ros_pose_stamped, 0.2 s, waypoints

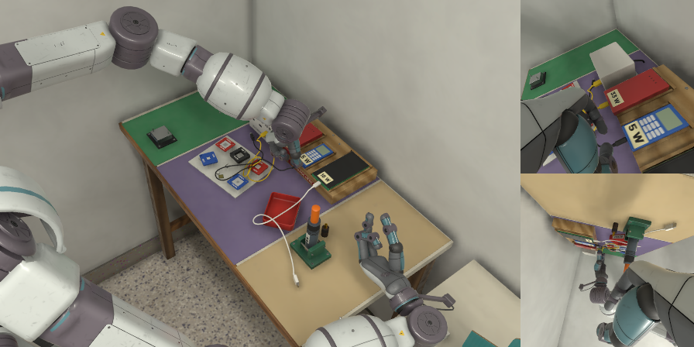R 748 -357 254, 32 64 69, -17 76 -63, 12, tips 21 35 153, 23 81 155, 9 55 93. L 814 41 67, 16 -26 -95, 3 -96 27, 7, tips 24 -39 133, 26 -78 135, 9 -55 93. Base. Camera 87 -815 1234, 40 55 -74, 82 -58 1
right_pose: {position: {x: 0.7480, y: -0.3572, z: 0.2544}, orientation: {x: -0.346, y: 0.184, z: 0.023, w: 0.920}}
right_gripper: {position: 0.0124}
right_thumb: {thumb_x: 0.0212, thumb_y: 0.0351, thumb_z: 0.1529}
right_index: {index_x: 0.0230, index_y: 0.0813, index_z: 0.1545}
right_middle: {middle_x: 0.0090, middle_y: 0.0545, middle_z: 0.0926}
left_pose: {position: {x: 0.8136, y: 0.0414, z: 0.0675}, orientation: {x: 0.988, y: 0.025, z: 0.080, w: 0.134}}
left_gripper: {position: 0.0073}
left_thumb: {thumb_x: 0.0240, thumb_y: -0.0386, thumb_z: 0.1331}
left_index: {index_x: 0.0262, index_y: -0.0781, index_z: 0.1350}
left_middle: {middle_x: 0.0086, middle_y: -0.0545, middle_z: 0.0927}
base: {forward: 0.0000, left: 0.0000, turn_left: 0.000}

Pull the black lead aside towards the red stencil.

right_pose: {position: {x: 0.7475, y: -0.3569, z: 0.2533}, orientation: {x: -0.346, y: 0.185, z: 0.024, w: 0.920}}
right_gripper: {position: 0.0125}
right_thumb: {thumb_x: 0.0213, thumb_y: 0.0350, thumb_z: 0.1529}
right_index: {index_x: 0.0229, index_y: 0.0819, index_z: 0.1546}
right_middle: {middle_x: 0.0089, middle_y: 0.0545, middle_z: 0.0923}
left_pose: {position: {x: 0.7968, y: 0.0535, z: 0.0894}, orientation: {x: 0.987, y: 0.070, z: 0.072, w: 0.127}}
left_gripper: {position: 0.0075}
left_thumb: {thumb_x: 0.0241, thumb_y: -0.0387, thumb_z: 0.1332}
left_index: {index_x: 0.0258, index_y: -0.0779, index_z: 0.1349}
left_middle: {middle_x: 0.0088, middle_y: -0.0544, middle_z: 0.0922}
